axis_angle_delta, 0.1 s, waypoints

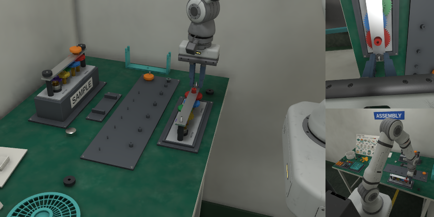R 422 -206 76, 0 0 -100, 100 -3 0, 16. Base. Camera 307 709 568, 19 -82 -54, -97 -25 3

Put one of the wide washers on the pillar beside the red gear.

position: 0.0 0.0 0.0; rotation: -0.29 -0.69 0.66 0.2; gripper: 2.6
base: 0.0 0.0 0.0
